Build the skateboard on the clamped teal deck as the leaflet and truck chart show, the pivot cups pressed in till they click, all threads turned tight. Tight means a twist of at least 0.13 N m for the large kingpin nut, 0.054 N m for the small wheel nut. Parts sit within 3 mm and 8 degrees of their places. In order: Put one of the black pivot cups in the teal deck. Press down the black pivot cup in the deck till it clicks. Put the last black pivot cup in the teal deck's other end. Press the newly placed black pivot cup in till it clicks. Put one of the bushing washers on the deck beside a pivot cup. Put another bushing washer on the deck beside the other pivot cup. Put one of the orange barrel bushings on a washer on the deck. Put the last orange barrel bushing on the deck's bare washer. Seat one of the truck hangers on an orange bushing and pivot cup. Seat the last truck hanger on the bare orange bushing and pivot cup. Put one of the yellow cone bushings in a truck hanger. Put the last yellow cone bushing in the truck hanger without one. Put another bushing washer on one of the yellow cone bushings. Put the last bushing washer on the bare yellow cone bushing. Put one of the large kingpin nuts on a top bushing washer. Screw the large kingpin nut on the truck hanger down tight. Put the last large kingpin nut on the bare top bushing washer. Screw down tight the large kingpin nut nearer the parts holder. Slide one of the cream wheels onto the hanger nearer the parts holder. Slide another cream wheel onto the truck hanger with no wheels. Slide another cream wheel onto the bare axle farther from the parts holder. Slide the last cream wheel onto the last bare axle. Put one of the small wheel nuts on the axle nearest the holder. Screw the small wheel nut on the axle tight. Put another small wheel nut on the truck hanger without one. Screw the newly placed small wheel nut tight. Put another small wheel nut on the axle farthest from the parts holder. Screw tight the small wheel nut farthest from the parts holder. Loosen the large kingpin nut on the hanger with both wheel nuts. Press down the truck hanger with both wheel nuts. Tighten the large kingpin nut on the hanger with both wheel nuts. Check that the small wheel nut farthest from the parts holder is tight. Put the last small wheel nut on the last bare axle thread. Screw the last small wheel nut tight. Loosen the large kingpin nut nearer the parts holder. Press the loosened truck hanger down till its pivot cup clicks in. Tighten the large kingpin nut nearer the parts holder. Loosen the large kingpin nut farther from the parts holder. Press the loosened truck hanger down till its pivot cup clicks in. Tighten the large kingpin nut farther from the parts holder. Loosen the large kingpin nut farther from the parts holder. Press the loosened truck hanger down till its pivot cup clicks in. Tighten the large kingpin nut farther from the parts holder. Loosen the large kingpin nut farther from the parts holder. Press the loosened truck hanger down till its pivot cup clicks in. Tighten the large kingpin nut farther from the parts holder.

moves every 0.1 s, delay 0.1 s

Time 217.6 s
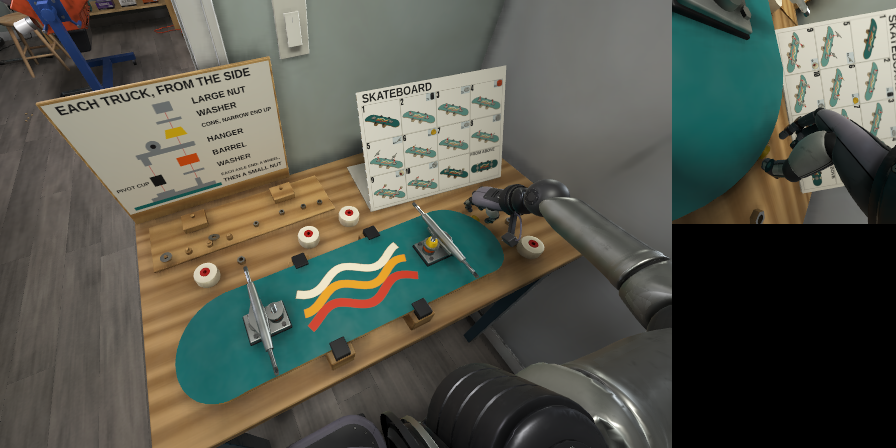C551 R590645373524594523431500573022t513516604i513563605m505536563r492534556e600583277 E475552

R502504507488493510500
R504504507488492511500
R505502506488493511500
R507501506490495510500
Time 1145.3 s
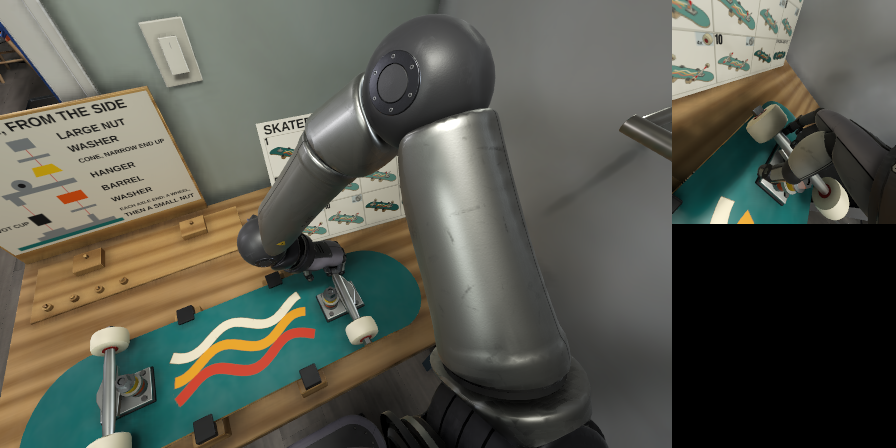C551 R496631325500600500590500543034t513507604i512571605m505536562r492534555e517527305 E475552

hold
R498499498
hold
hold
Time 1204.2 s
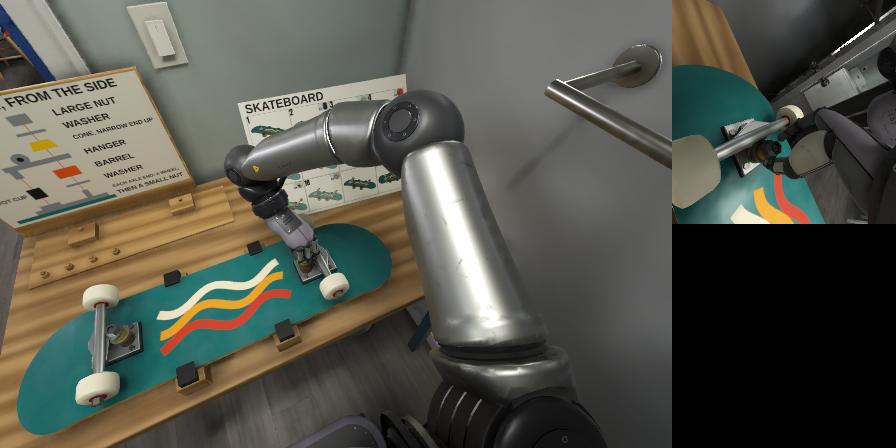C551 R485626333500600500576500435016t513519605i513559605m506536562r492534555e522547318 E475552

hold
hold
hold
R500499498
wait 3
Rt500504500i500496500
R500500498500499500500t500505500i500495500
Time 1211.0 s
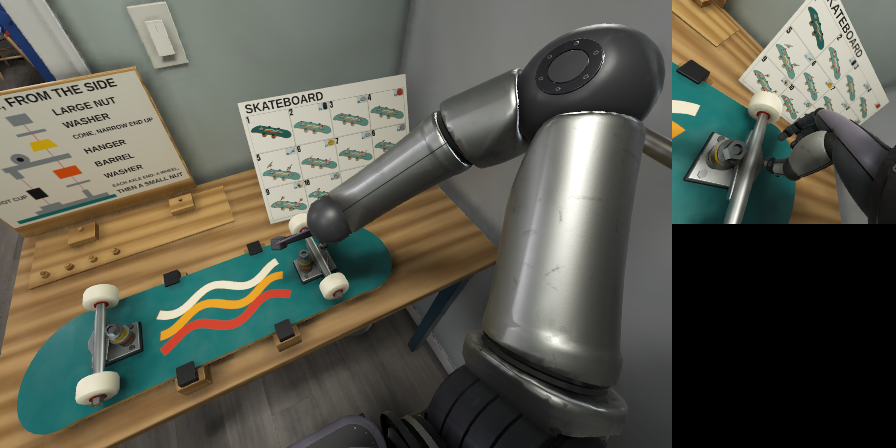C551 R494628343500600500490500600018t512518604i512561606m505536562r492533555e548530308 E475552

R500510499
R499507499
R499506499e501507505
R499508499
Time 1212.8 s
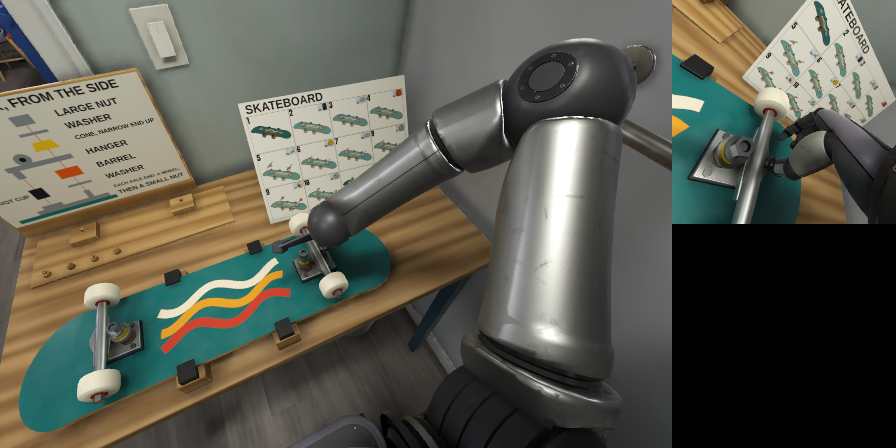C551 R493631345499600499490501599017t511519605i512561606m505536562r492533555e547533312 E475552

R500491500t507495501
R499482499
R499471499
R499464497
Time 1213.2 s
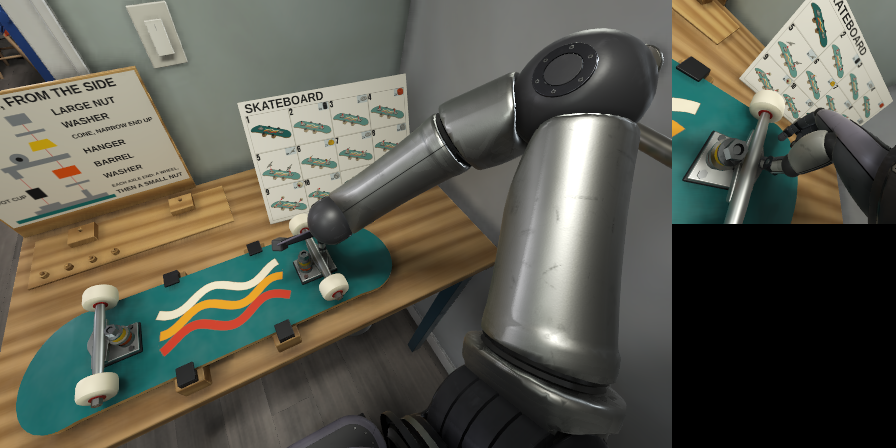C551 R494627343500600499490501599021t517515606i512561606m505536562r492533555e549531308 E475552

R500457498t497502499
R500453499t495503499e516480475
R499462500t495503499
R499478499t497502499
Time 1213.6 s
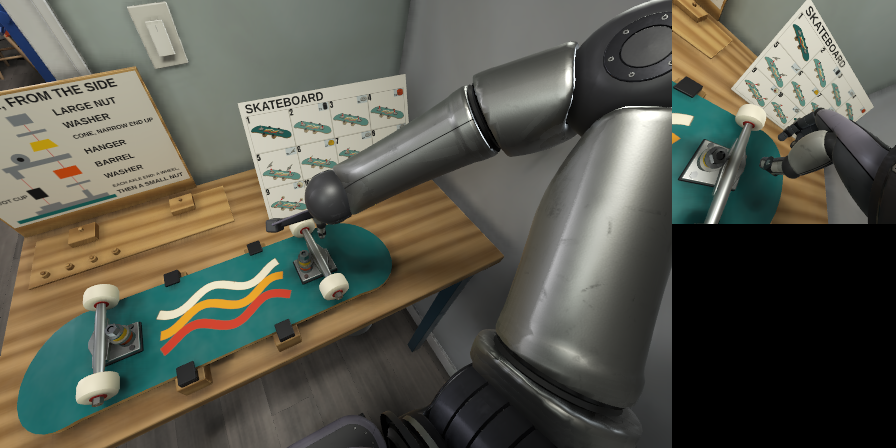C551 R494614343500600500490500599020t514516605i512561606m505536562r492533555e552524302 E475552

R499492499500500500500
hold
hold
hold
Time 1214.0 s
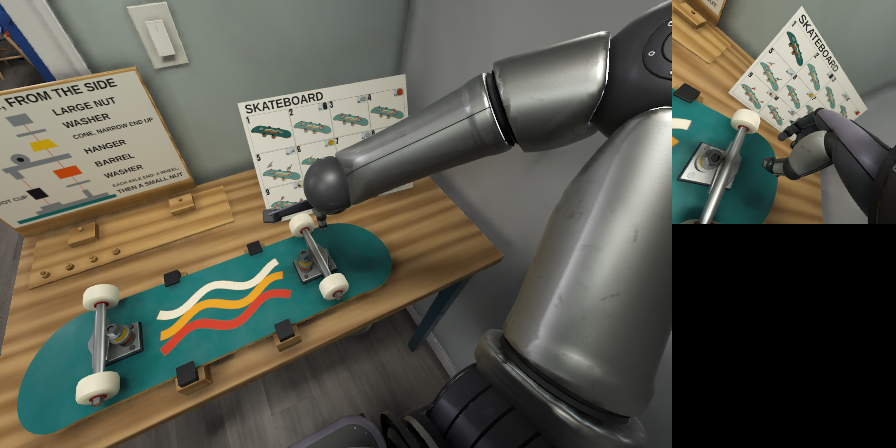C551 R494610343500600500490500599018t513518604i512561606m505536562r492533555e555522299 E475552

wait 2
R500500501501499500500
R501499505503498499500
R502498509506496498500
R504497513509495497500
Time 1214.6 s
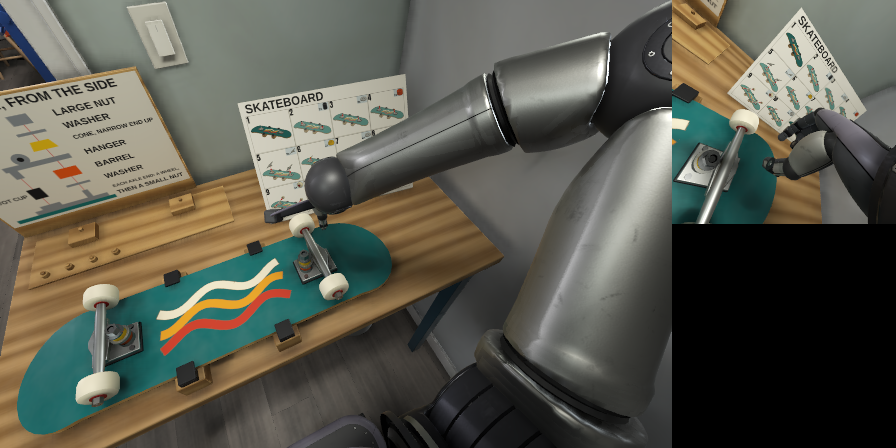C551 R494610344500600501489499599018t513518604i512561606m505536562r492533555e555522299 E475552

R505496517513493496500
R506494520515490495500
R506492523518488494500
R505491524519486493500
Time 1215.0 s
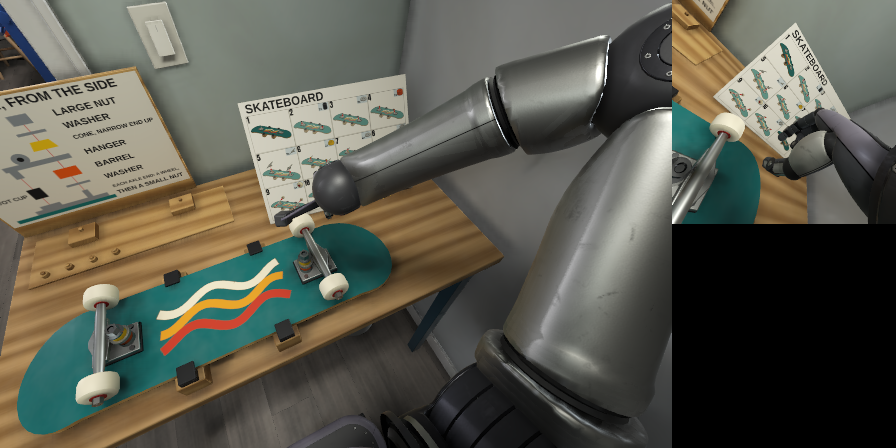C551 R496609351504599516480485597018t513518604i512561606m505536562r492533555e555522299 E475552

R504490524521484492500e505504502
R503489523522482492500e505504501
R501488520523480491500e505503501
R499487517524478491500e506504501
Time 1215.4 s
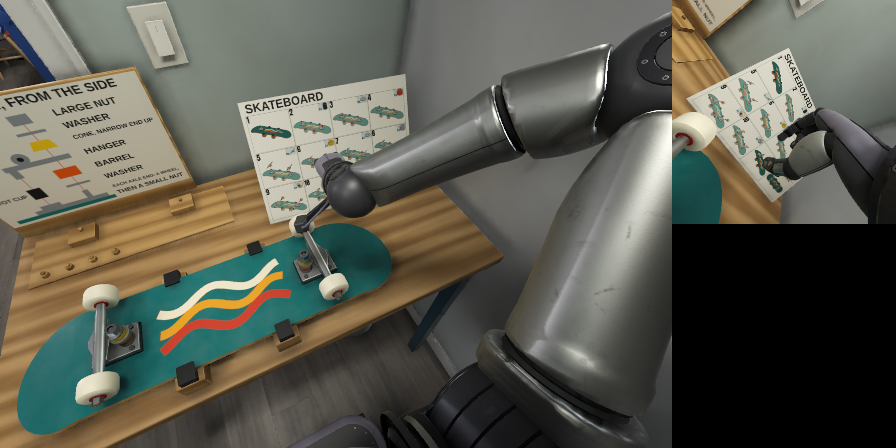C551 R498605360507591540460466585018t513518604i512561606m505536562r492533555e557523300 E475552

R496488513524477491500e507505502
R496490509524476491500e507506502
R497494506523477491500e507507503
R501498503522479492500e507508504
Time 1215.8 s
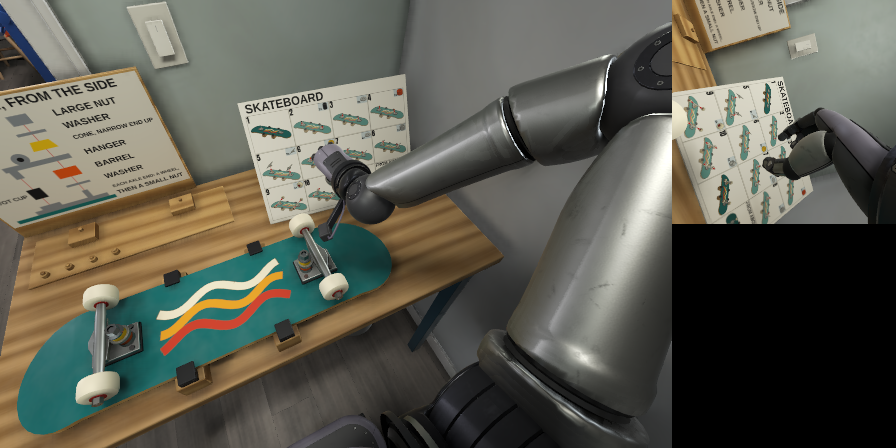C551 R497601365502577564437451560018t513518604i512561606m505536562r492533555e559525300 E475552

R505503501520481493500e507510506
R508508498519482495500e506511508
R510512494517483497500e506512508
R510514489514483499500e505512508
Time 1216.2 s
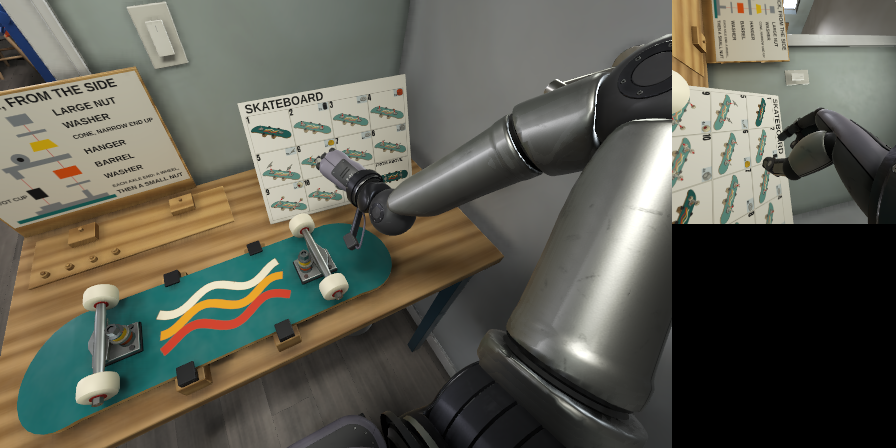C551 R499602366491560580423446532018t513518604i512561606m505536562r492533555e561527302 E475552

R509514485511483500500e505512507
R507514481509483500500e505510506
R505513480506484500500e504509505
R504512480504485500500e504508504
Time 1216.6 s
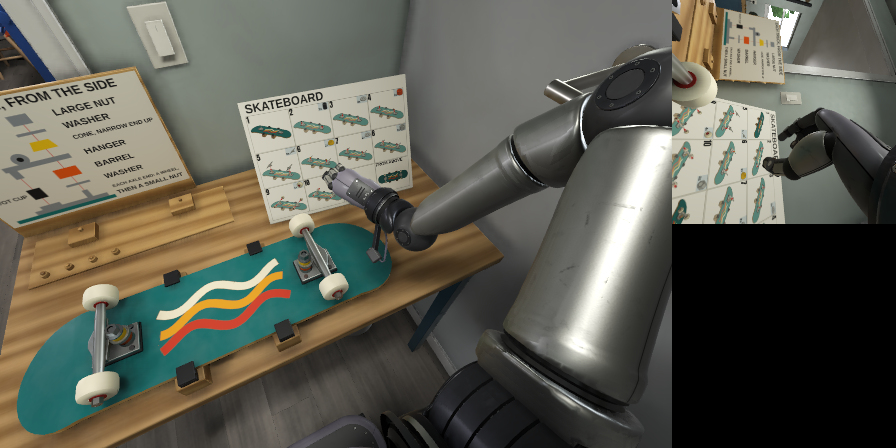C551 R502606362476549584418443510018t513518604i512561606m505536562r492533555e562531304 E475552

R504511481503487500500e503506503
R503508484502490501500e502505503
R502506488501493501500e501504502
R500503493e501502501
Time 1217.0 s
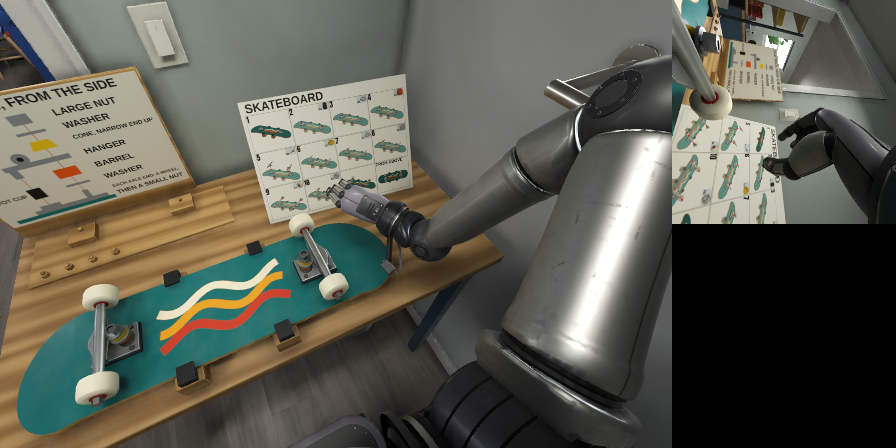C551 R503610356464546581418443496018t513518604i512561606m505536562r492533555e563533305 E475552

R500501496500498500500
R499500498
hold
hold
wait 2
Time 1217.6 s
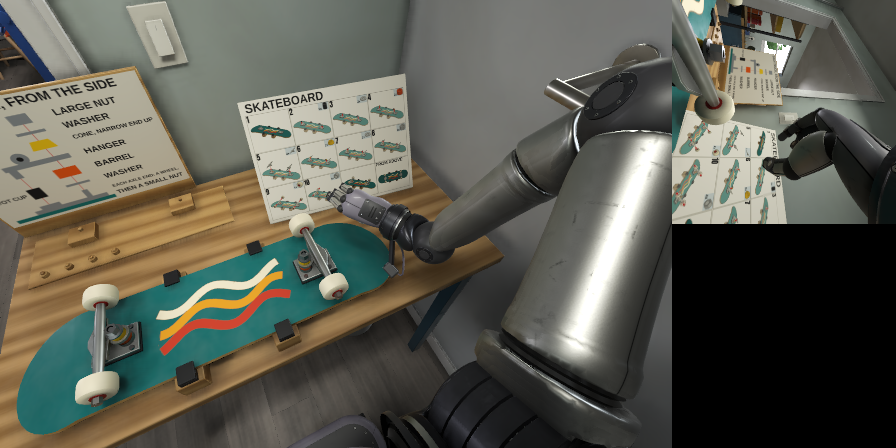C551 R503610354461546580419442494018t513518604i512561606m505536562r492533555e563534306 E475552

R499514500t500501500i500499500
R499529500
R499542500
R500543500
R500531499
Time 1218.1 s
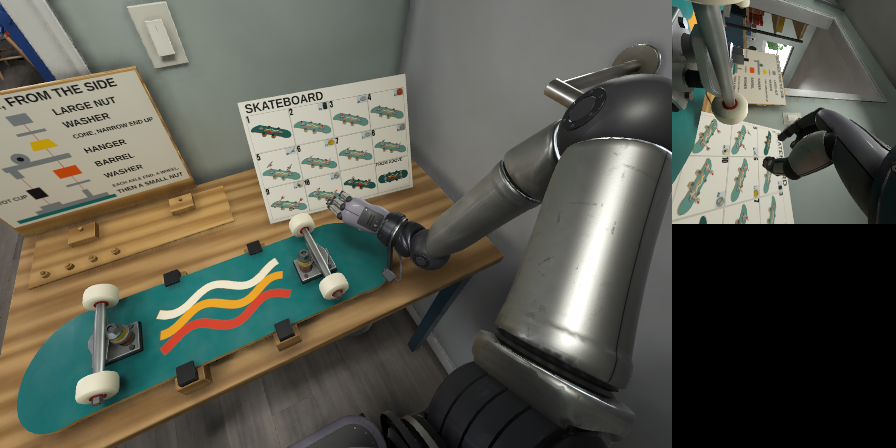C551 R503618355462546580419442494017t513519604i513560606m505536562r492533555e563540310 E475552

hold
R499505499
hold
hold
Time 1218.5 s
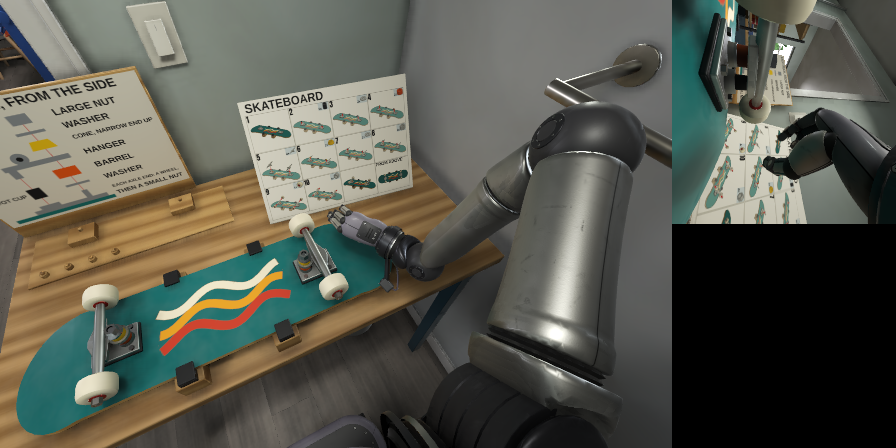C551 R503626355462546580419442494017t513519604i513560606m505536562r492533555e563548314 E475552

hold
hold
R499476499
R499452499
R499432499
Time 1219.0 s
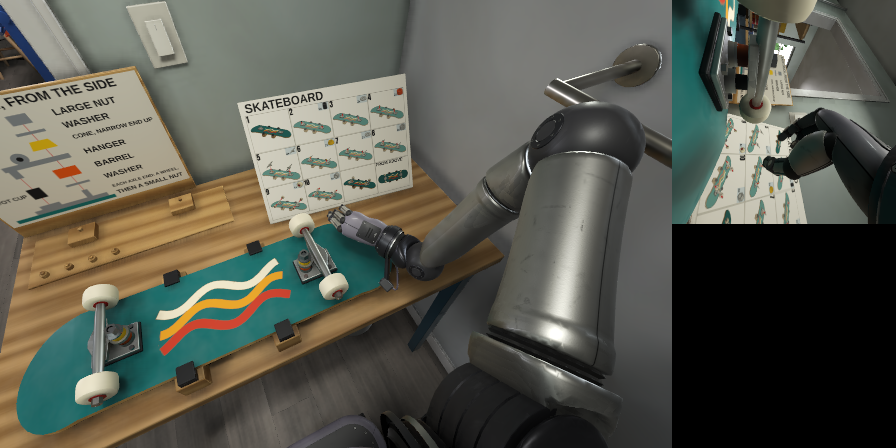C551 R503625355462546580418442494017t513519604i513560606m505536562r492533555e563546313 E475552

R500431498
R500450498
R500473499
R500491500
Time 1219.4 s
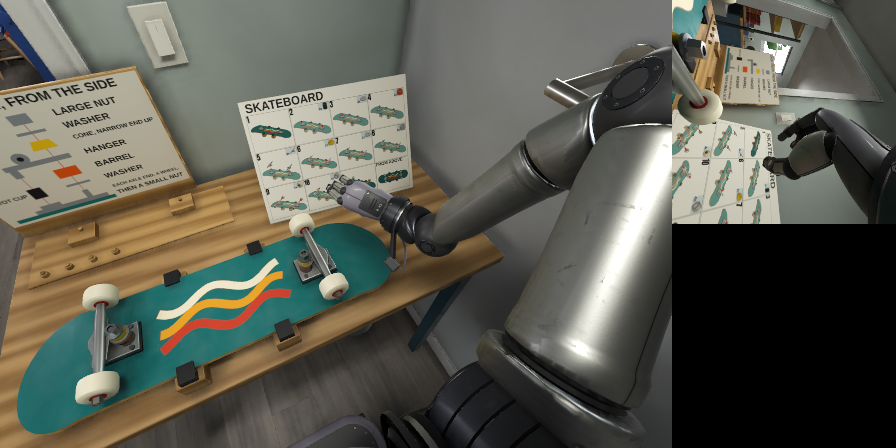C551 R503604355461546580418442494017t513519604i513560606m505536562r492533555e563528302 E475552

Re503500499
hold
hold
hold
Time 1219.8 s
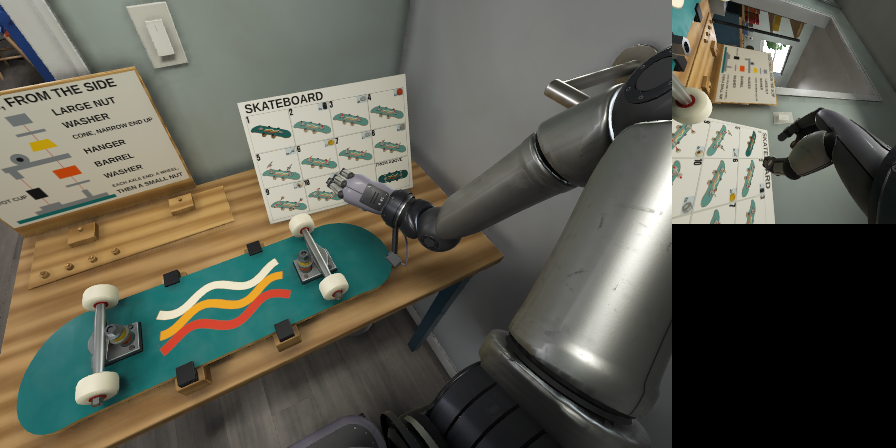C551 R503602355462546580419442494017t513519604i513560606m505536562r492533555e563527300 E475552

B500505500
B501517501
B502530501
B502537501
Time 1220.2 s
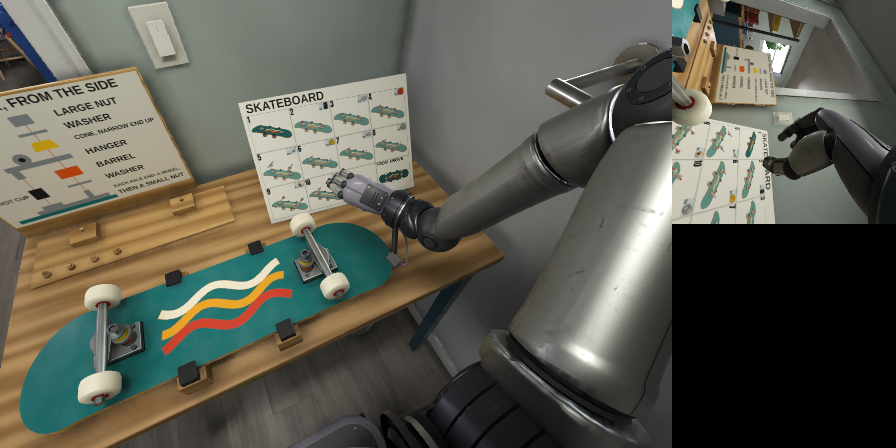C551 R502602354461546580419442494017t513519604i513560606m505536562r492533555e562527299 E475552

B501532501
B500517501
R505500501500500500500
R507501502
